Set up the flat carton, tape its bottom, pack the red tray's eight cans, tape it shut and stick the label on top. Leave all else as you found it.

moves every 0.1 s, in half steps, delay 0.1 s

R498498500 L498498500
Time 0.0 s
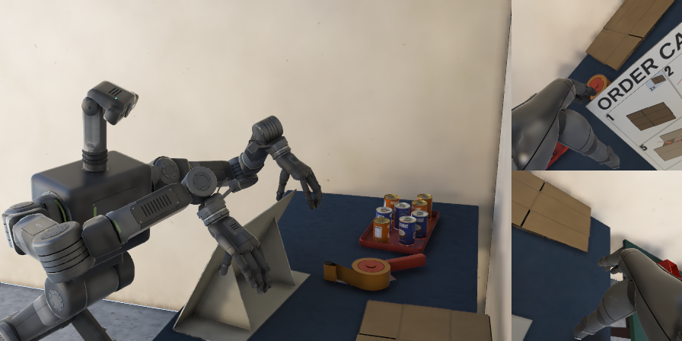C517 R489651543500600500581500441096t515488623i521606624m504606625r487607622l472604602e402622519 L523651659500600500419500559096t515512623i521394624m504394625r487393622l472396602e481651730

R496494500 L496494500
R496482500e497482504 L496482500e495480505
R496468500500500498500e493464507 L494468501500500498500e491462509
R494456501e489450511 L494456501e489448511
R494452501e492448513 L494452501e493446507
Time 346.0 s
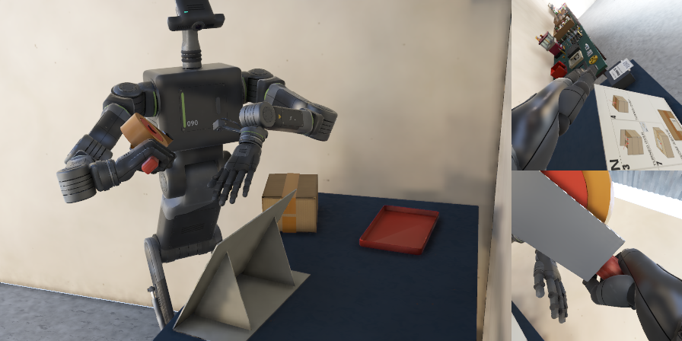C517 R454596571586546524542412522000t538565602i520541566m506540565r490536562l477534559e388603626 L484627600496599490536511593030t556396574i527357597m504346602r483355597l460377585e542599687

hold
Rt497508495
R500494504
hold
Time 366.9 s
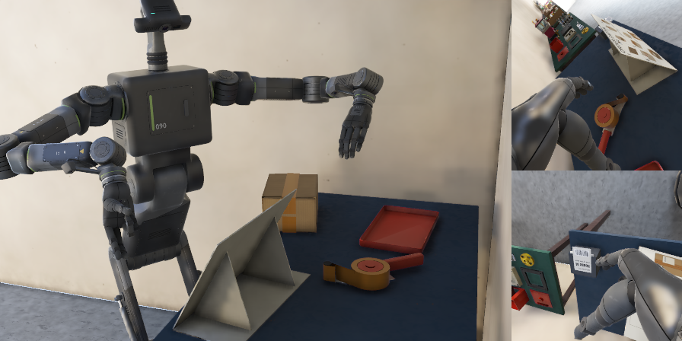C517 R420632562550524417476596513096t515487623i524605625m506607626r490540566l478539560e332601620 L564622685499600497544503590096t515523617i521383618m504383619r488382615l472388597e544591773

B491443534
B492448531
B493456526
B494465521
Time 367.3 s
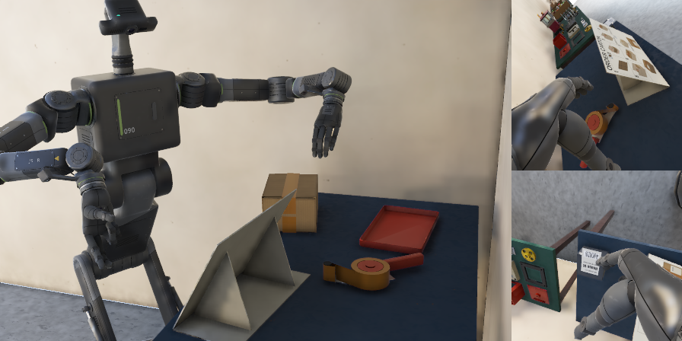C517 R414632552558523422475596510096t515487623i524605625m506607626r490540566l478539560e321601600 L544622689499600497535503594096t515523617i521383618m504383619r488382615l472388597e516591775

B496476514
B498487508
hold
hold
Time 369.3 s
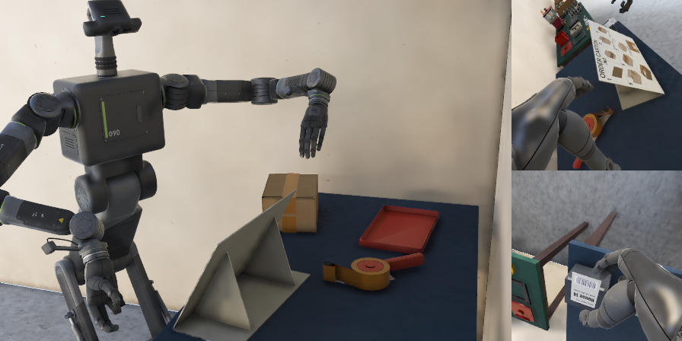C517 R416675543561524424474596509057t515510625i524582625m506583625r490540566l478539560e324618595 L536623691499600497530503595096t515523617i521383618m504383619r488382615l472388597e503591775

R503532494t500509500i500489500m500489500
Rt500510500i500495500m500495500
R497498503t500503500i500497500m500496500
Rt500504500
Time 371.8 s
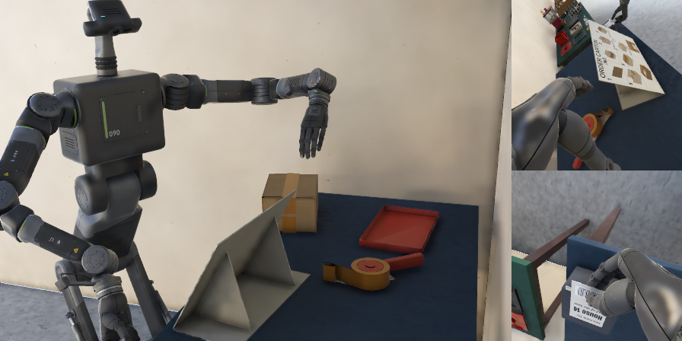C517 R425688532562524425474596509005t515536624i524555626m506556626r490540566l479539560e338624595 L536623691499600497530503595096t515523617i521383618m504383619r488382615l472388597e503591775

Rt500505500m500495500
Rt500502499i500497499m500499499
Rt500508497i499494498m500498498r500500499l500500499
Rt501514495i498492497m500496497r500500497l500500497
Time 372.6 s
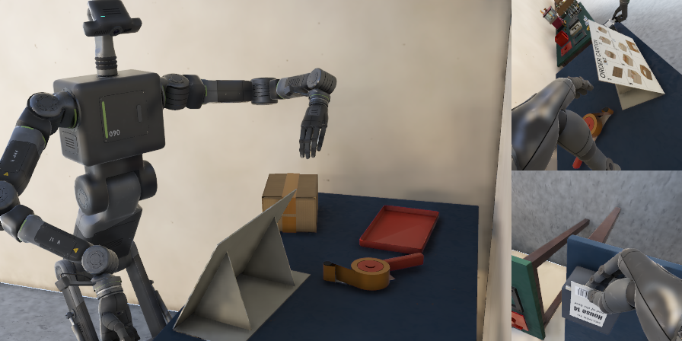C517 R425688532562524425474596509000t515540624i524551626m506550624r490540562l479539556e338624595 L536623691499600497530503595096t515523617i521383618m504383619r488382615l472388597e503591775

R475494510r500500497l500501498
R476490508l500500498
R478488507r500501497l500500498
R478482507
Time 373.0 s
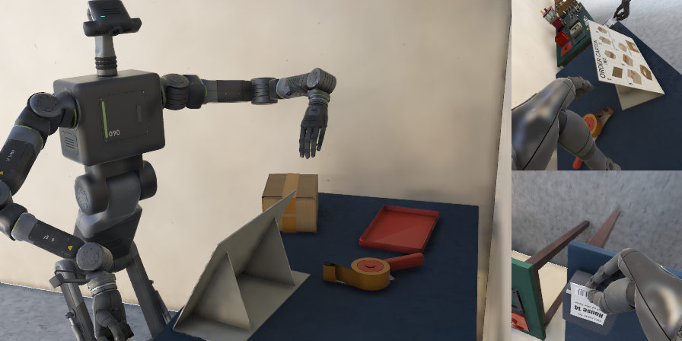C517 R420686534561524425474596509000t515540624i524550626m505551624r490540559l479540554e334623595 L536623691499600497530503595096t515523617i521383618m504383619r488382615l472388597e503591775

R478466507
R476450508r500501498l500501499
R478432507
R480422507
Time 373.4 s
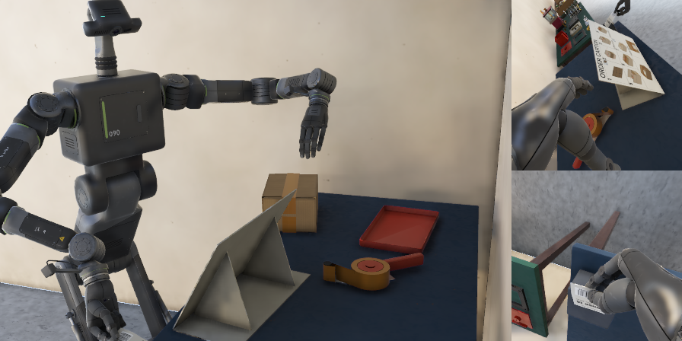C517 R416679535561524425474596509000t515540624i524550626m505551624r490542557l478541552e328620594 L536623691499600497530503595096t515523617i521383618m504383619r488382615l472388597e503591775

R486408503r499501499l500501499
R490396502
R496384502
R499378501
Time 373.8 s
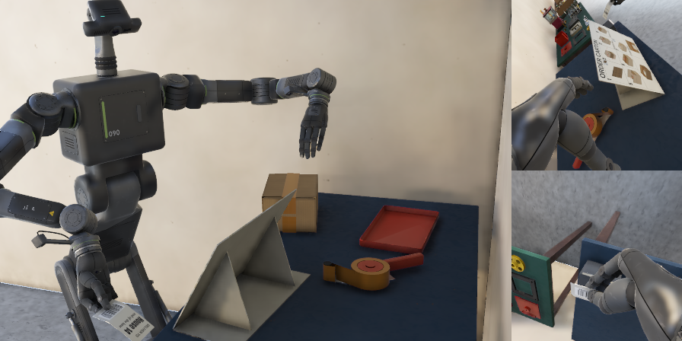C517 R414661536562524425474596509000t515540624i524550626m505551624r490542556l478542551e322612592 L536623691499600497530503595096t515523617i521383618m504383619r488382615l472388597e503591775

R500372500
R499372499
R499374499
R499378499
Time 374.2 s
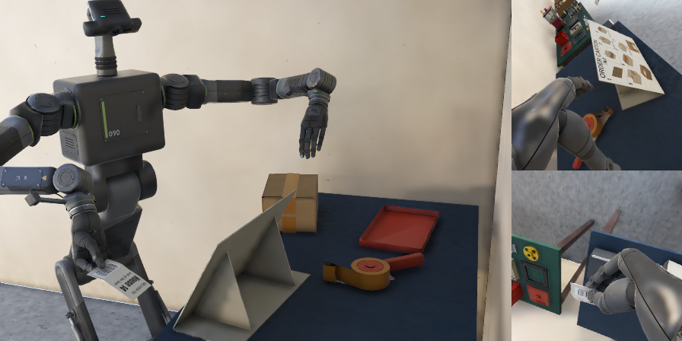C517 R414636536562524425474596509000t515540624i524550626m505551624r489542556l478542551e320603590 L536623691499600497530503595096t515523617i521383618m504383619r488382615l472388597e503591775

R499420501
R499466501
hold
hold
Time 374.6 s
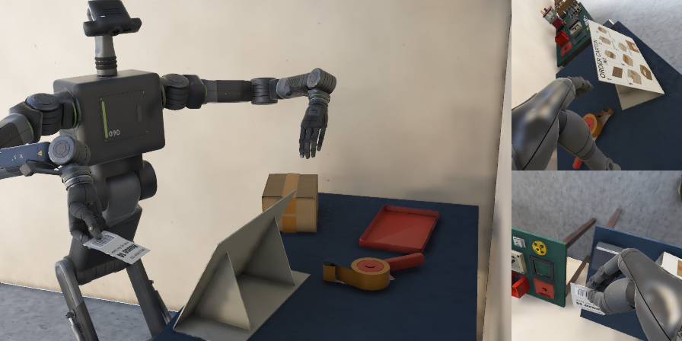C517 R414623536562524425474596509000t515540624i524550626m505551624r489542556l478542551e320598589 L536623691499600497530503595096t515523617i521383618m504383619r488382615l472388597e503591775

Rm500493496r500501500
hold
hold
hold
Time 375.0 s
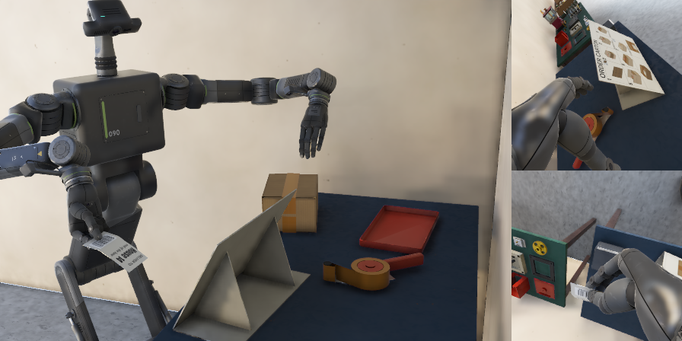C517 R414623536562524425474596509000t515540624i524550626m506550624r490543556l478542551e320598589 L536623691499600497530503595096t515523617i521383618m504383619r488382615l472388597e503591775

R497500500
hold
hold
hold
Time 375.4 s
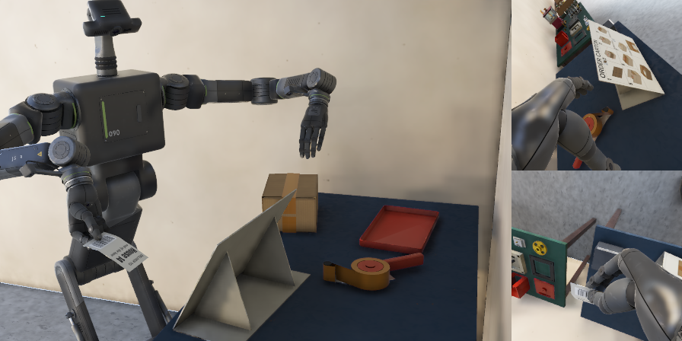C517 R414623536562524425474596509000t515540624i524550626m506550624r490543556l478542551e320598589 L536623691499600497530503595096t515523617i521383618m504383619r488382615l472388597e503591775

Lt505497501i500498499m500499500
Lt532478505i502491495m500495499r499498499
Lt557446496i503485491m500483496r498490496l498497498
Lt556418477i504483487m500474491r497484492l493491491
Lt522407459i504483485m500472485r496480487l490489488
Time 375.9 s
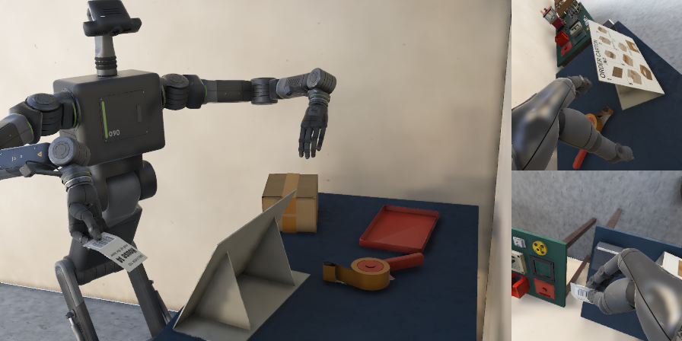C517 R414623536562524425474596509000t515540624i524550626m506550624r490543556l478542551e320598589 L536623691499600497530503595096t549501621i523374613m504375617r487379613l472388597e503591775

Lt484425461r497486489l491494493
Li501494493r498492493l494497496
Lt482483492r499496497l497498497
Lt491494498i500499499r500498498
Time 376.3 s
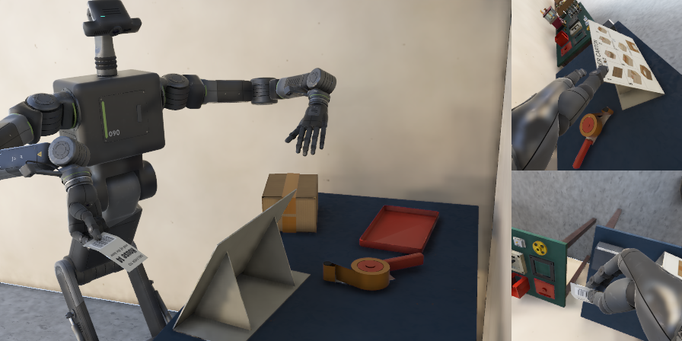C517 R414623536562524425474596509000t515540624i524550626m506550624r490543556l478542551e320598589 L536623691499600497530503595034t564402577i526358598m504347603r483358600l462381590e503591775

Lr500498498 B500500502
B500501510
Lt501500499 B499503522
Lt500500499 B498505534
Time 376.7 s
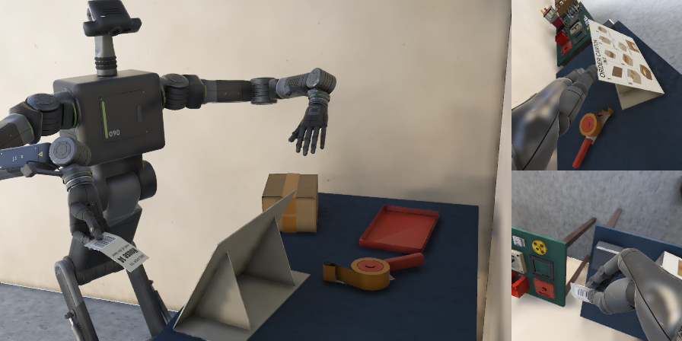C517 R415623536562524426474596509000t515540624i524550626m506550624r490543556l478542551e321598588 L536623692499600497529503596029t556396575i526356597m504347603r482355597l461381590e502591776

Rt502516494m499492495 B498507544
Lt499500500 B498508554
B497509562
B497510569
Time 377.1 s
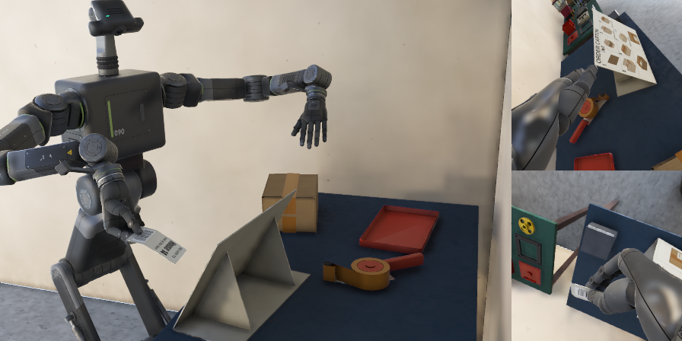C517 R437623543571524434473596506000t515540624i524550625m506550624r490543556l478542551e337598584 L538623713500600497517503598029t555396574i526357597m504347603r482355597l461381590e494591792

B497510574
B496511579
B496511581
B496511580
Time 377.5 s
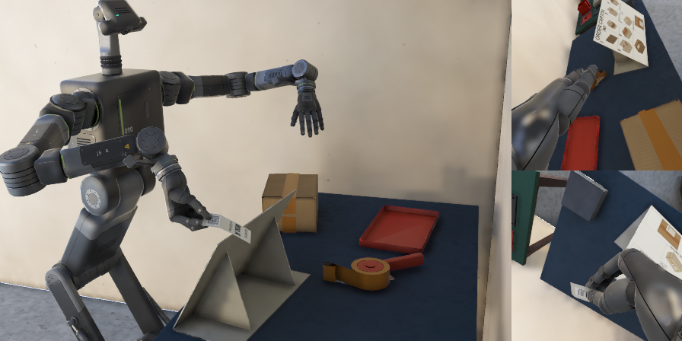C517 R473623562583524450472596500000t515540624i524550625m506550624r490543556l478542551e366598580 L535623749500600497496503600029t555396574i526357597m504347603r482355597l461381590e475591817

Ll499497497 B496511580
B496511576
B497510572
Ll500498497 B497509564
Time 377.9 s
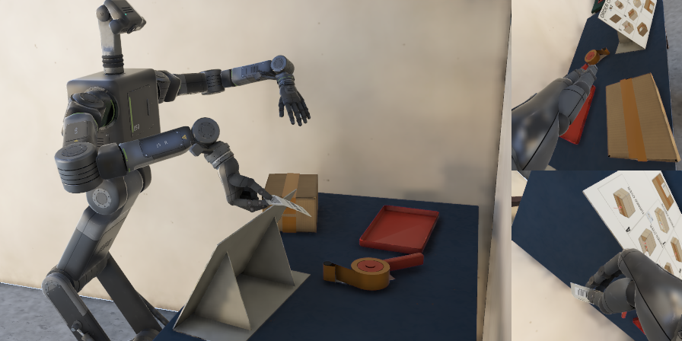C517 R506623590593524471473596493000t515540624i524550625m506550624r490543556l478542551e398598583 L522623787501600497473503596029t555396574i526357597m504347603r482355597l460379588e448591839

Ll500498497 B497508557
B498507548
B499505537
Ll499498497 B499504527
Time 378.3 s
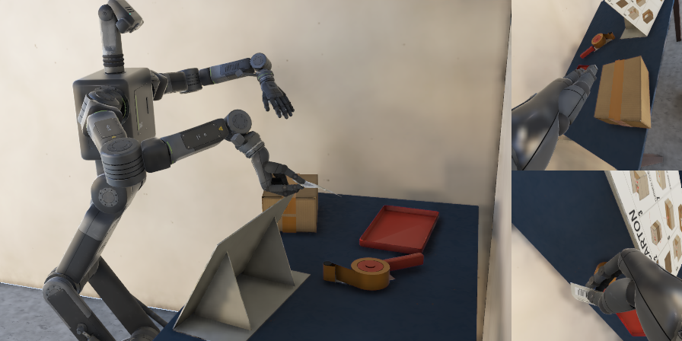C517 R525623616596524487475596489000t515540624i524550625m506550624r490543556l478542551e420598590 L508623813502600497457504590029t555396574i526357597m504347603r482355597l461379587e426591851

B499502515
hold
hold
hold
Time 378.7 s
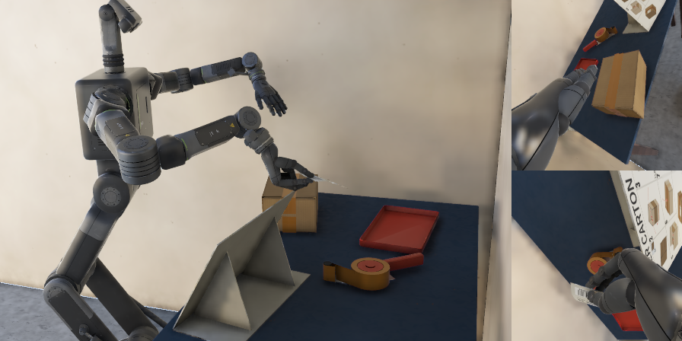C517 R530623624597524492475596487000t515540624i524550625m506550624r490543556l478542551e427598593 L503623820502600497452504588029t555396574i526357597m504347603r482355597l460379588e419591854

hold
hold
hold
R491486546500488500500 L498502500
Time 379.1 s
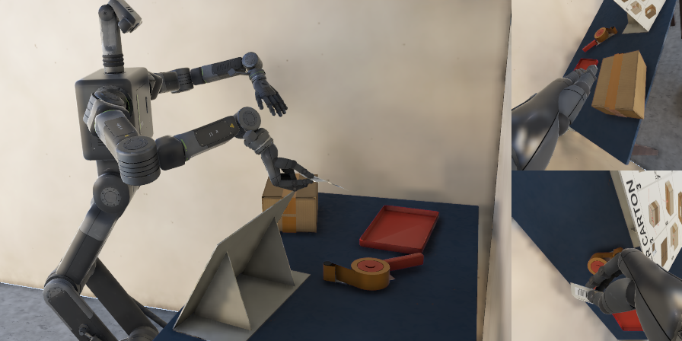C517 R530623624597524492475596488000t515540624i524550625m506550624r490543556l478542551e427598593 L503623819502600497452503588029t555396574i526357597m504347603r482355597l460379588e419591854

R484476592502478500500 L498508498
R481468620502472498500 L498512498
R481470620502472498500 L498512500
R481474622502470498500 L498510500
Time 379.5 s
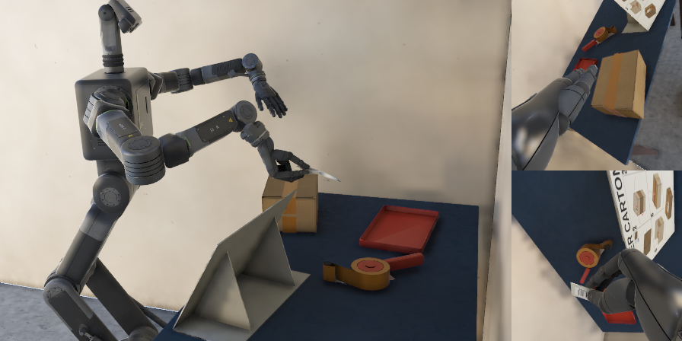C517 R528620639597524504477596485000t515540624i524550625m506550624r490543556l478542551e430598595 L503624819502600497452503588029t555396574i526357597m504347603r482355597l460379588e419591854

R481482620502470500500 L496510498
R483488620502470500500 L496510498
R483494620502470498500 L498510498
R481502620502470498500 L498510498
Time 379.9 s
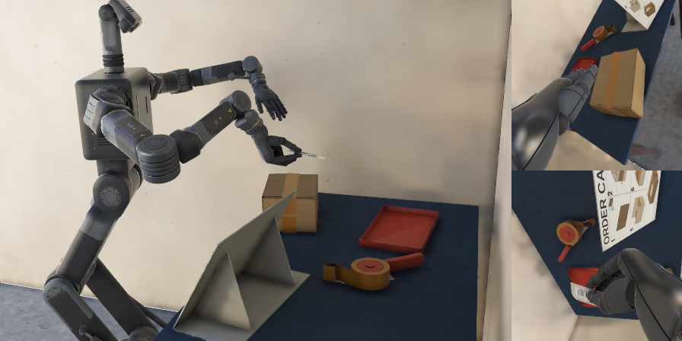C517 R524616664594523523481597482000t515540624i524550625m506550624r490543556l478542551e439600601 L503627819502600497452503588029t555396574i526357597m504347603r482355597l460379587e418592854

R481506620502470498500 L498510498
R481510620502470500500 L498510498
R483512620502470500500 L498510498
R483518618502472500500 L498510496
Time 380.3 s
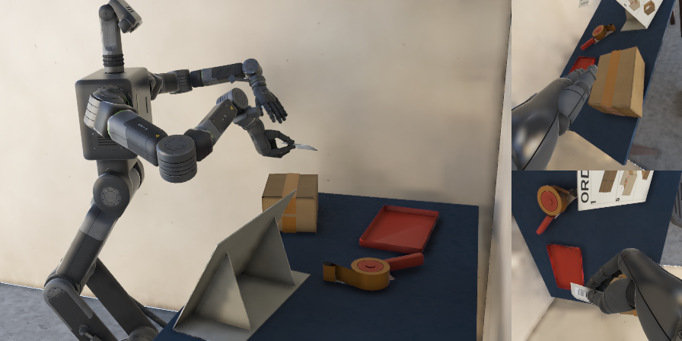C517 R521617689588522542486597480000t515540624i524550625m506550624r490543556l478542551e448603611 L503629819502600497452503588029t555396574i526357597m504347603r482355597l460379587e418592854

R483520620504470498500 L498508496
R483522618504470498500 L498508496
R483520618502470498500 L496508498
R481522620502470498500 L496510496
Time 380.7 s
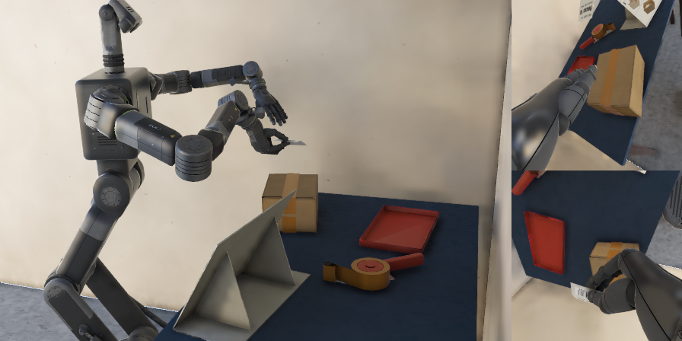C517 R518621714578520559490597479000t515540624i524550625m506550624r490543556l478542551e457606623 L503632819502600497452503588029t555396574i526357597m504347603r482355597l460379587e418593854

R483522618502472500500 L498510498
R485526612502472500500 L498516496
R484534606500474500500 L498524492
R488550586498480500500 L496544484
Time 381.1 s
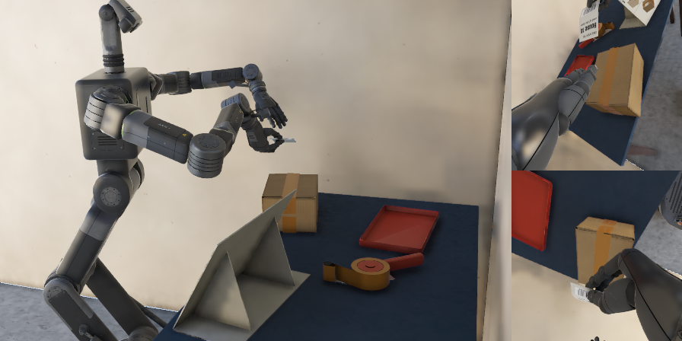C517 R514626738565519574495598479000t515540624i524550625m506550624r490543556l478542551e463609639 L503635819502600497452503588029t555396574i526357597m504347603r482355597l460378587e418593854

R491568564496486500500 L495566478
R495590540492492500500 L493592470
R497596522490496500500e497520528 L493602466
R498566508e500506514 L495572474
